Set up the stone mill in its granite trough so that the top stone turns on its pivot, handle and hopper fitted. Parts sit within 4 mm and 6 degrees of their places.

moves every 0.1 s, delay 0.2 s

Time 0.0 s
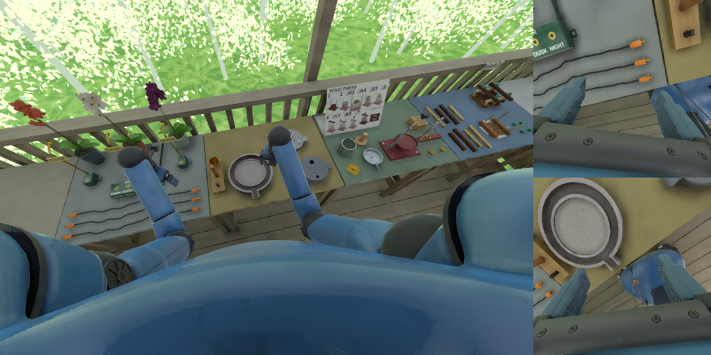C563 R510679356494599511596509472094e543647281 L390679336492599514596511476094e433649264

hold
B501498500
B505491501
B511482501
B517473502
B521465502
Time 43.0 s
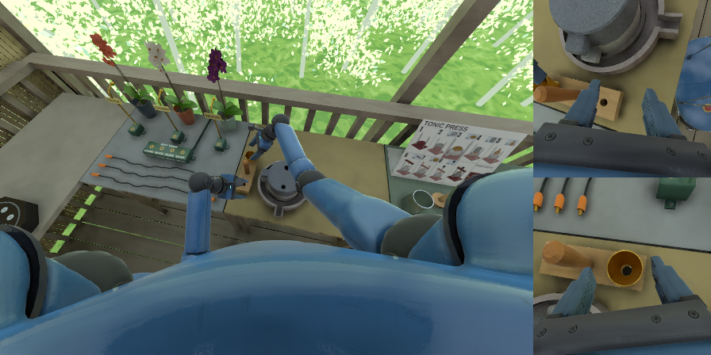C563 R482690382442581494489500599076e538630310 L479681327552582526489536407058e448653235

R490522500
R492514500
R496506499
hold
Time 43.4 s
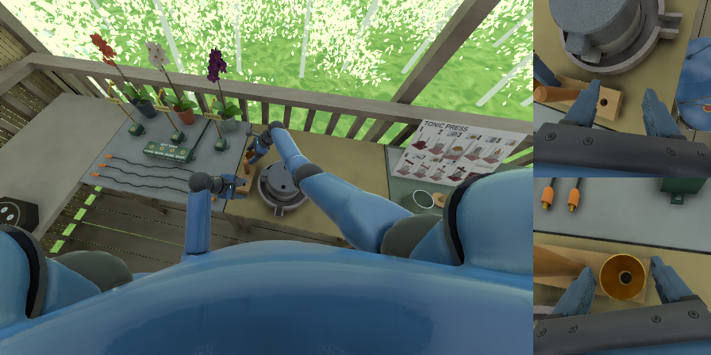C563 R478700382442581493489500599076e535625314 L479681327552582526489536407058e448653235

hold
hold
R500500500500500501460
R500500500500500501460
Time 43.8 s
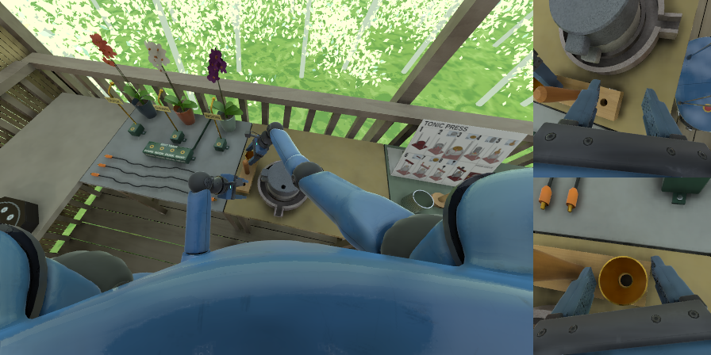C563 R478700382442581494489500599076e535625314 L479681327552582526489536407058e448653235

R500499500500501500460
R500499500
R500500500500500500460
R501500500500499500460
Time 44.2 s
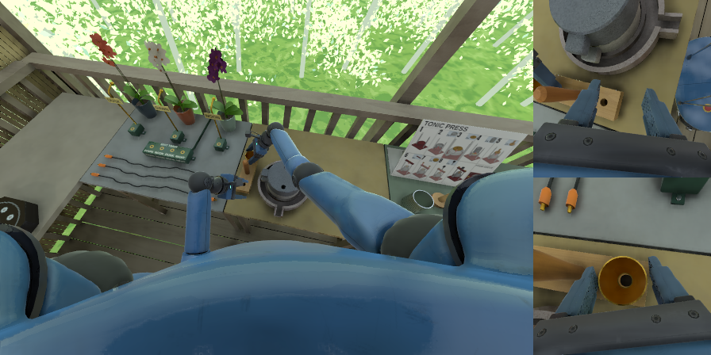C563 R478700382442581494490500599058e535626314 L479681327552582526489536407058e448653235

R501499500500500500490
R500495500500500500490
R500488500500500500490
R502478498500501500500
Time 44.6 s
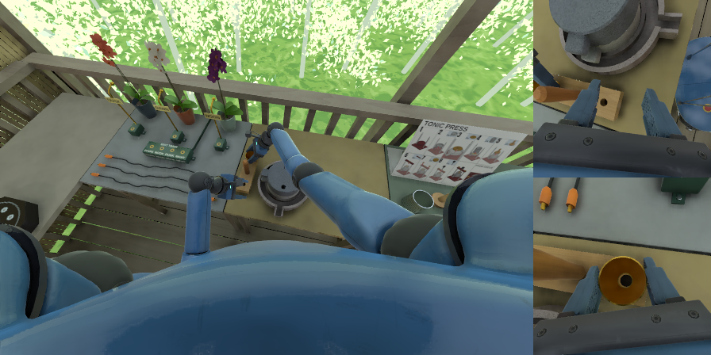C563 R478699382442581494489500599057e535626313 L479681327552582526489536407058e448653235

R507470496500502500500
R518469490500505500500
R529471485500508499500
R535473481500509499500
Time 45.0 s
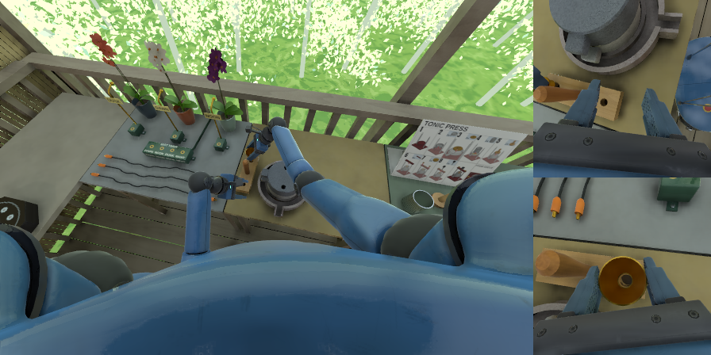C563 R482688380442581496493500600057e539634306 L479681327552582526489536407058e448653235

R536473481500509500500
R536473480499509500500
R536472481499510500500
R536473481500510500500
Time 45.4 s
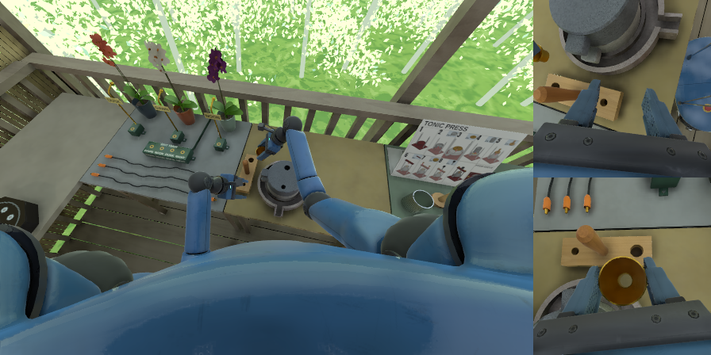C563 R497676372443582505508499600057e547643292 L479681327552582526489536407058e448653235

R536473481500510500500
R537477481499510501500
R537483481499509501500
R530499484500508501500
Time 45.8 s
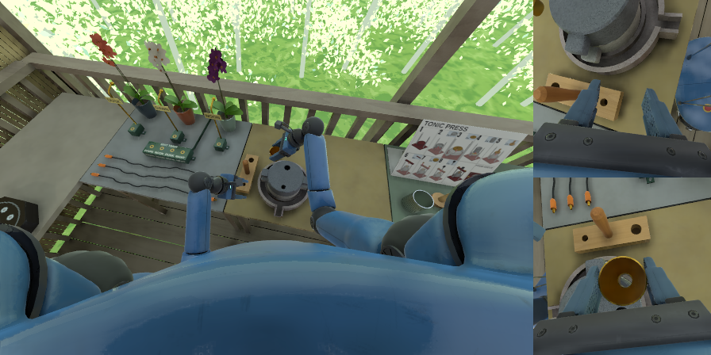C563 R514665364444582514523500597057e553648282 L479681327552582526489536407058e448653235

R522514489500506501500
R512518494500503500500
R505515498
R501508500
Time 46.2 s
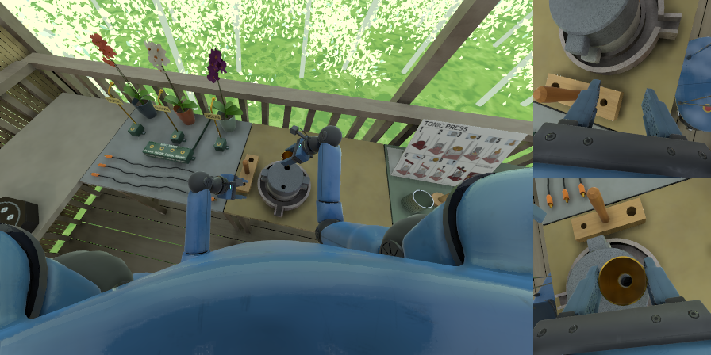C563 R523668359444581519532500595057e555650273 L479681327552582526489536407058e448653235

R500503500
hold
R500499499
R500499499
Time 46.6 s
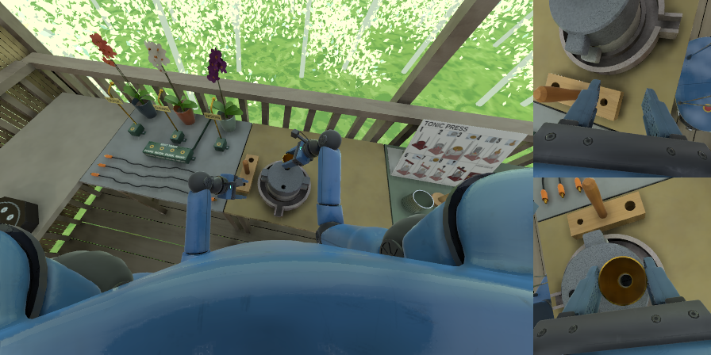C563 R524670358445581519532500595057e555651272 L479681327552582526489536407058e448653235

R500503500
R499507500
R499508500500500501500
R500508500
R501509500
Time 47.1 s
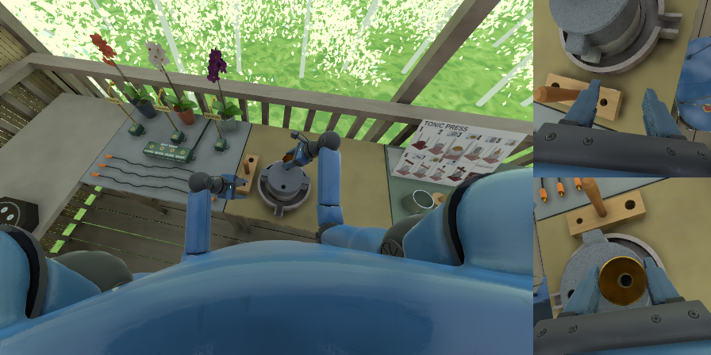C563 R524672358445581519532500595057e555651271 L479681327552582526489536407058e448653235

R500510500
R500508500
R500506500
R500503500
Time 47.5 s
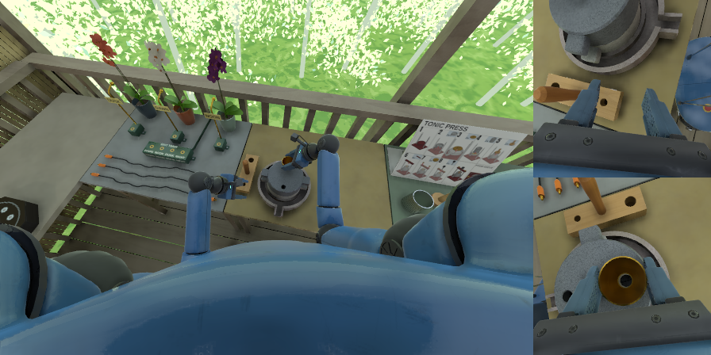C563 R524676359444581519532500595057e555651270 L479681327552582526489536407058e448653235

hold
hold
R500501499500500500515
hold
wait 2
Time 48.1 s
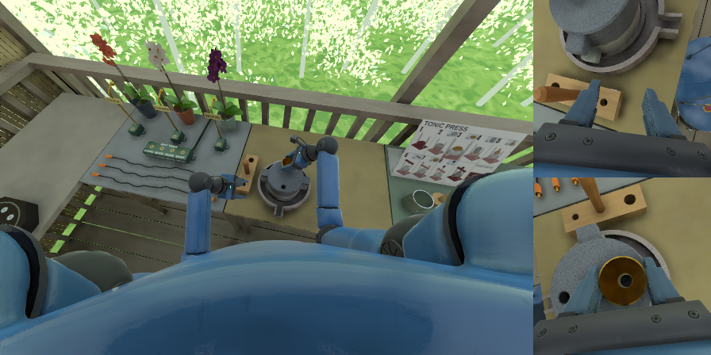C563 R524678359444581519532500595057e555651270 L479681327552582526489536407058e448653235

hold
hold
R500497500
R500492500
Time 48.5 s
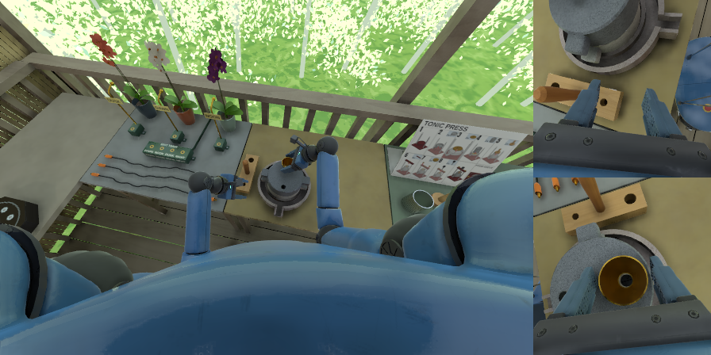C563 R524678358444581519532500595072e555651270 L479681327552582526489536407058e448653235

R499484500500501500500
R496475500
R486477501500503499500
R469491502499506499500
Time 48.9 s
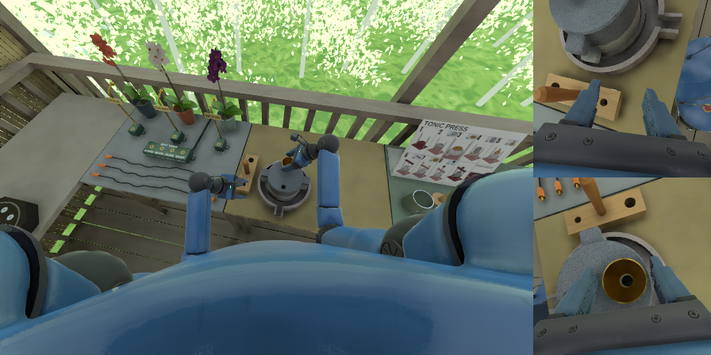C563 R523671358444581520533500594072e555651272 L479681327552582526489536407058e448653235

R455503502499508499500
R451507502499509499500
R451508502499510499500
R452509503500510499500
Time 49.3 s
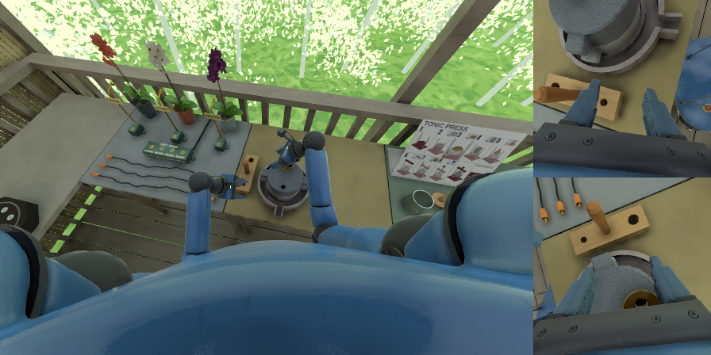C563 R506670359448582524543500590072e551651272 L479681327552582526489536407058e448653235

R454508502500509499500
R459507502500508499500
R467505502500506500500
R478503501500504500500
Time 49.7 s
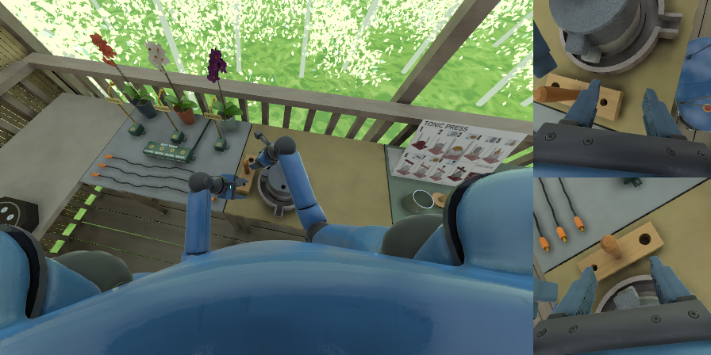C563 R486674360454583531555500583072e545650273 L479681327552582526489536407058e448653235

R488501500
R496500500500501501500
R500500500
hold
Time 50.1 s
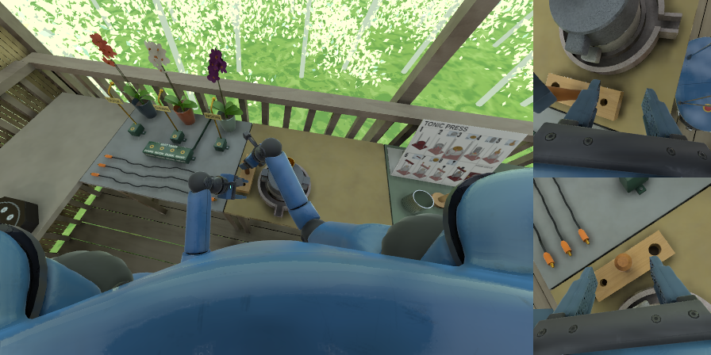C563 R479675360455583532559500581072e543649274 L479681327552582526489536407058e448653235

hold
R499503501500500500478
R498508502
R497516503
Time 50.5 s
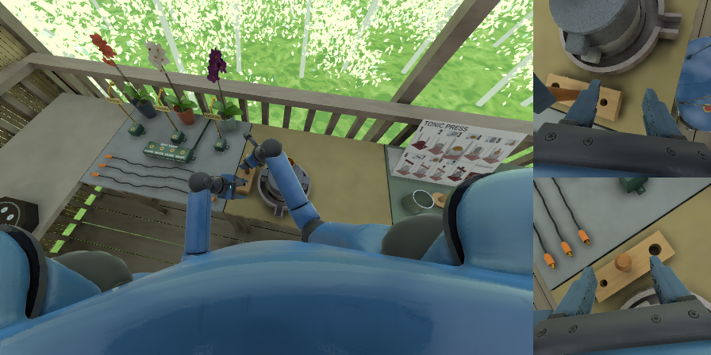C563 R479676361455583533559500581072e543649274 L479681327552582526489536407058e448653235

R495523504501499499500
R494524505
R494521505
R494515504
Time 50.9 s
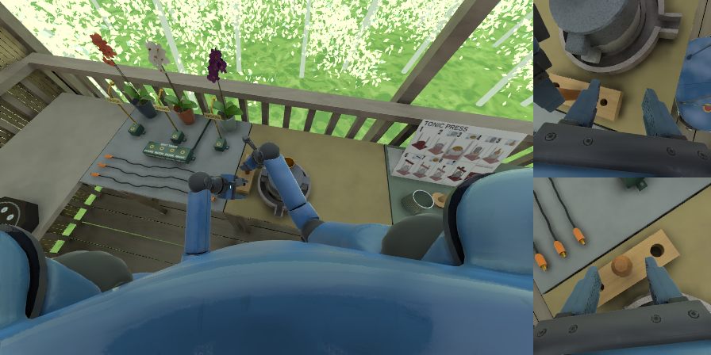C563 R477684363455583533558499581050e542649275 L479681327552582526489536407058e448653235

R496509502
R498504501
hold
hold
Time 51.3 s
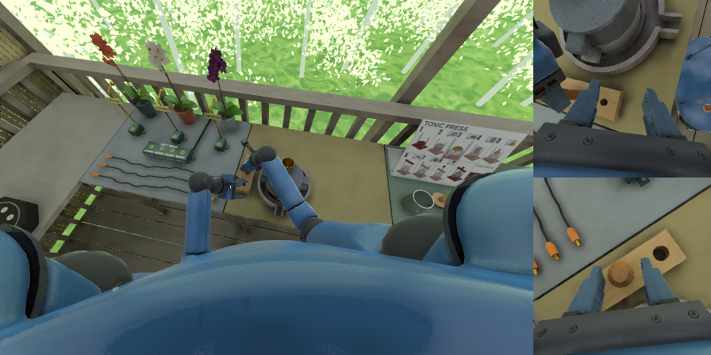C563 R476689364455583533558499581050e542649275 L479681327552582526489536407058e448653235

hold
R500500500500500500460
R500500500500500500460
R500499500500500500460
R500499500500500500460
hold
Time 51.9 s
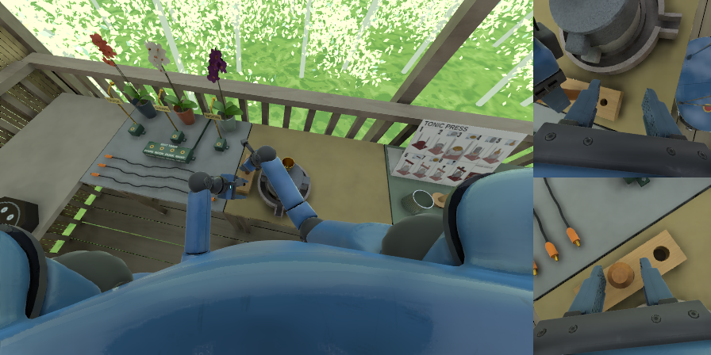C563 R475689364455583533558499581034e541649276 L479681327552582526489536407058e448653235

hold
R500497500
R500492500
R501483499
R501473498
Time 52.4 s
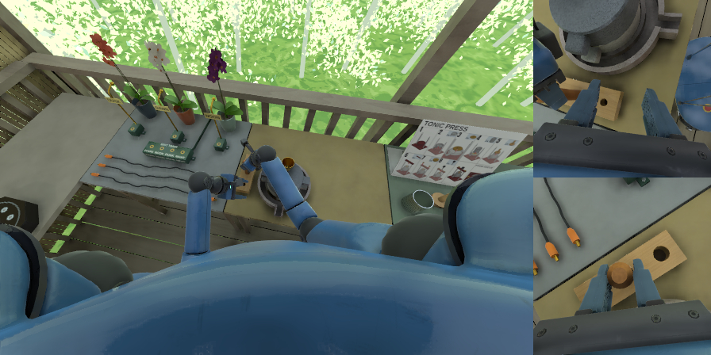C563 R475688364455583533558499581031e541649276 L479681327552582526489536407058e448653235

R506470489
R514472475
R520476465
R523478462
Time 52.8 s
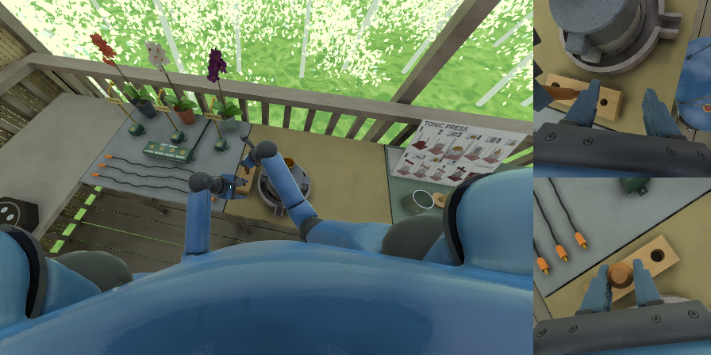C563 R478677360455583533558499581031e543650272 L479681327552582526489536407058e448653235

R527478463
R530477466
R534477471
R538478477
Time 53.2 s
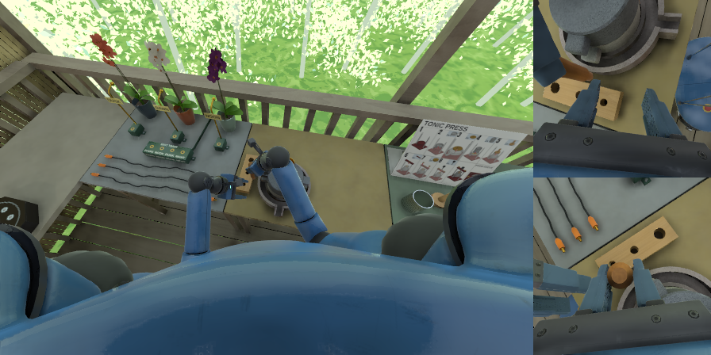C563 R488667345455583533558499581031e550653261 L479681327552582526489536407058e448653235

R541478483500500500500
R543479488
R542485491
R538495493
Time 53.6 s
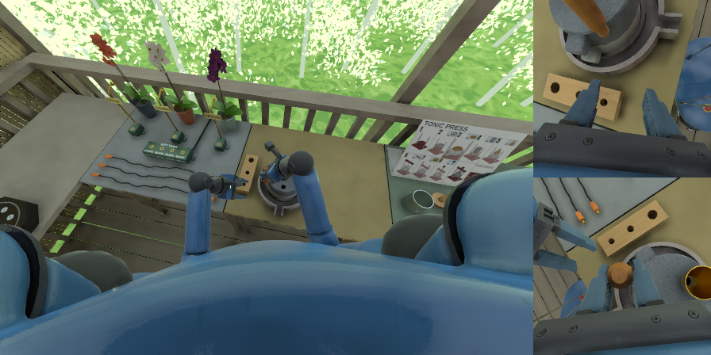C563 R505657336455583533558499581031e555653253 L479681327552582526489536407058e448653235

R528504495
R514510497
R505510499
hold
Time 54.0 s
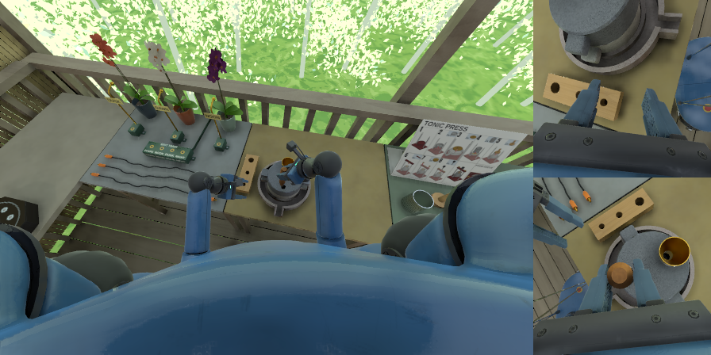C563 R519656333455583533558499581031e556653248 L479681327552582526489536407058e448653235

hold
hold
R500503500
R500507501500500499500
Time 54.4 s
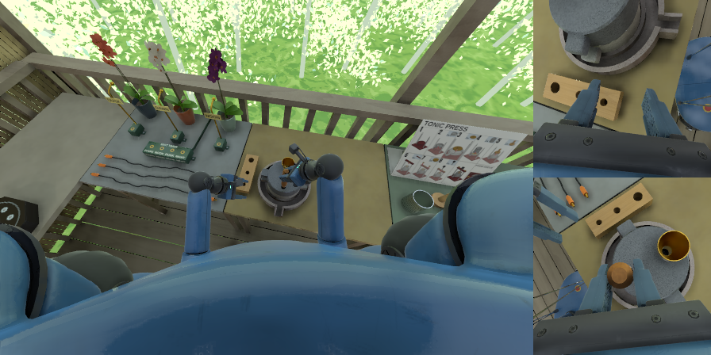C563 R520658333455583533558499581031e556653247 L479681327552582526489536407058e448653235

R500509501
R500509500
R500509500
R500509500
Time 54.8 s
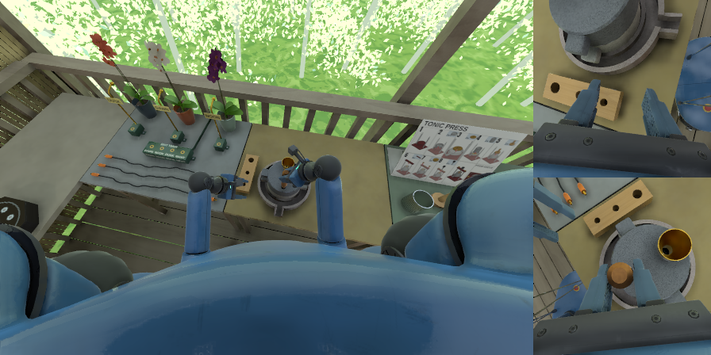C563 R520661333456583533558498581031e556653246 L479681327552582526489536407058e448653235

R501511500
R501513500
R501513501 L500500501
R500512501500500499500
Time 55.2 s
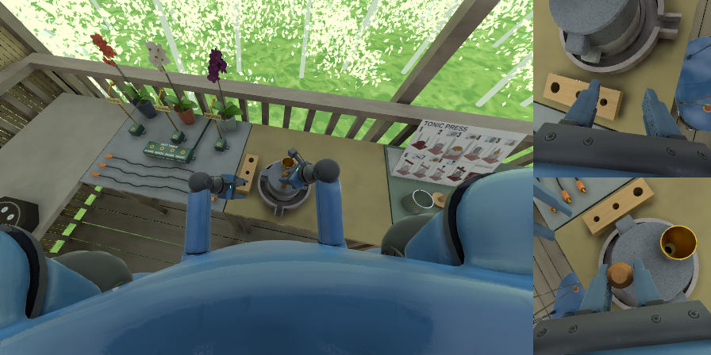C563 R520665333455583534558498581031e556653244 L479681327552582526489536407058e448653235

R500511501
R500510501
R501508500
hold
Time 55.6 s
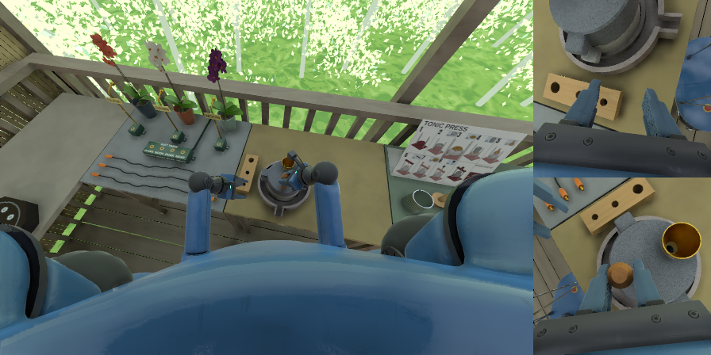C563 R520667334455582534558498581031e557652242 L479681327552582526489536407058e448653235

hold
R500503500
R500500500
R500499500
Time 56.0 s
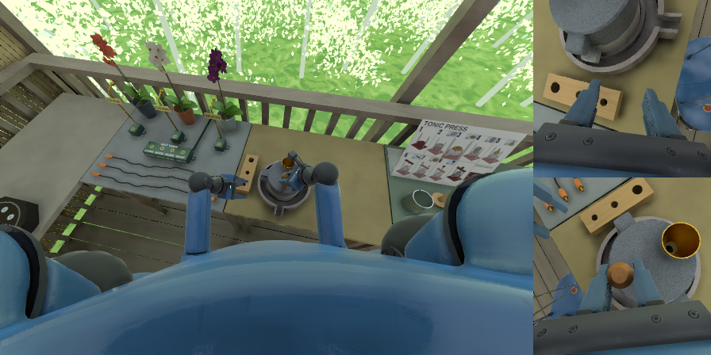C563 R520667333455583534558498581031e557652242 L479681327552582526489536407058e448653235

hold
hold
hold
hold
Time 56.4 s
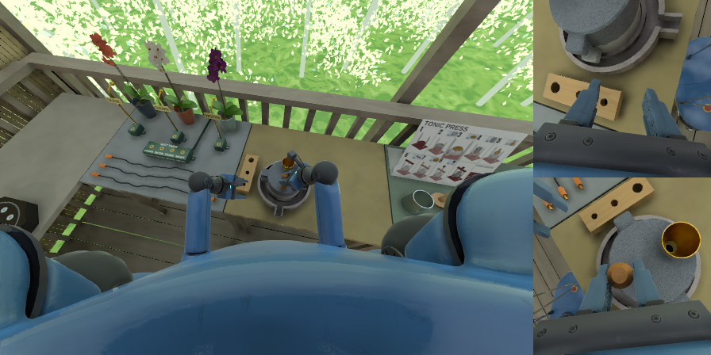C563 R520667333456583534558498581031e557652242 L479681327552582526489536407058e448653235

R500499500500500500529
hold
hold
hold
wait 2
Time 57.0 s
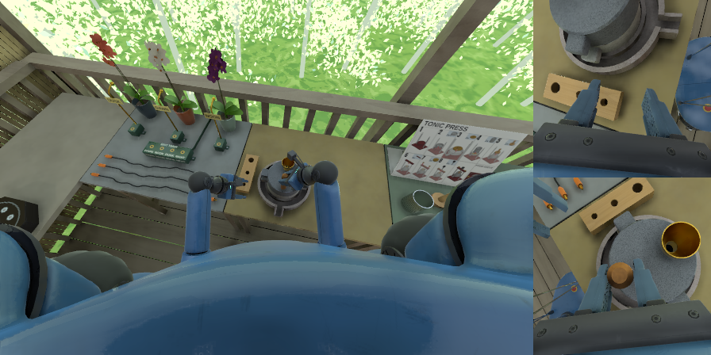C563 R520667333456583534558498581046e557652242 L479681327552582526489536407058e448653235

hold
hold
R500496500
R500491500
R500482500
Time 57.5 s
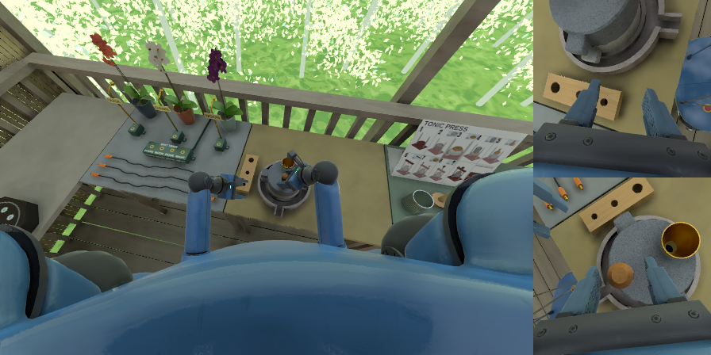C563 R520666333456583534558498581060e556653243 L479681327552582526489536407058e448653235

R500472500
R504470505
R511474515
R519482526
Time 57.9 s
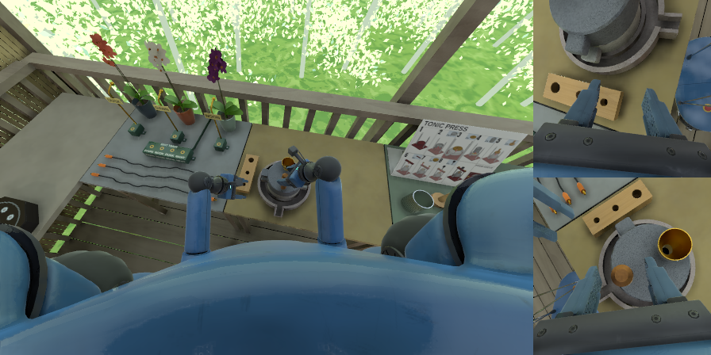C563 R520657334456583534558498581060e555653250 L479681327552582526489536407058e448653235

R527492535
R530499538
R528500536
R521500528
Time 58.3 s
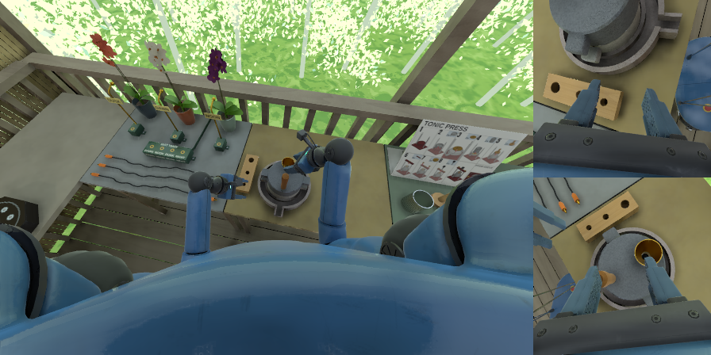C563 R530651346456583534558498581060e556652266 L479681327552582526489536407058e448653235

R514500518
R507499509
R503499503
hold
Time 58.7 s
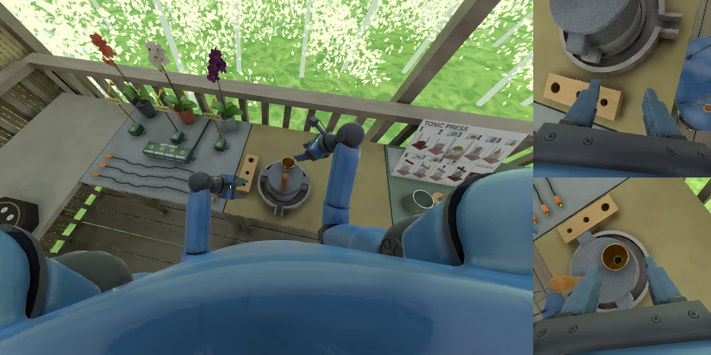C563 R538651356456583533558498582060e557650274 L479681327552582526489536407058e448653235

R500500500
hold
hold
hold
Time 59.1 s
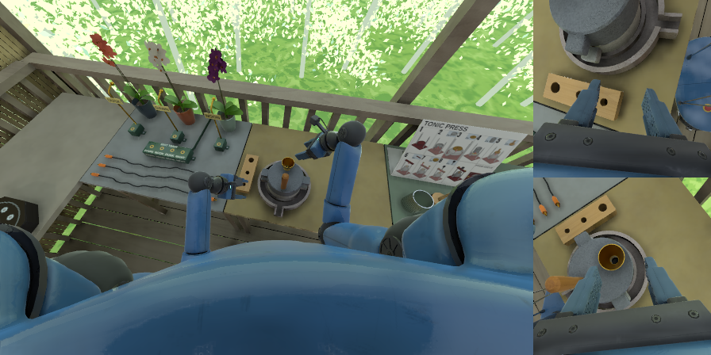C563 R538651357456583534558498581060e557650274 L479681327552582526489536407058e448653235

hold
hold
hold
hold
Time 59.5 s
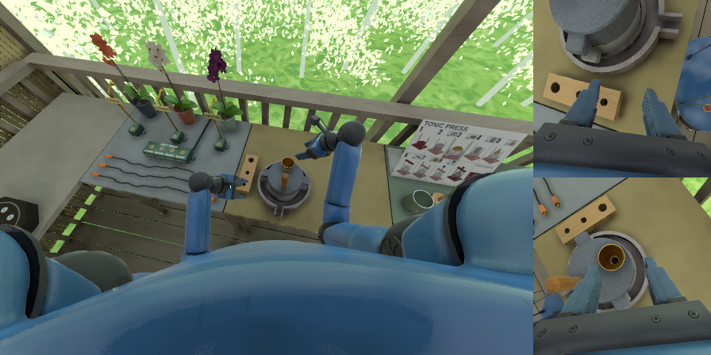C563 R538651357456583534558498581060e557650274 L479681327552582526489536407058e448653235

hold
hold
hold
hold
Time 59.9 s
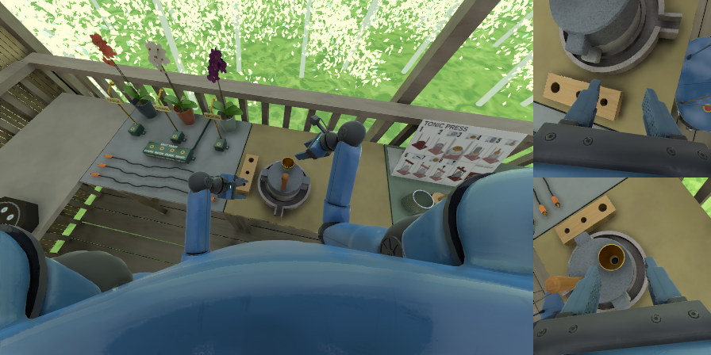C563 R538651357456583534558498581060e557650274 L479681327552582526489536407058e448653235

done
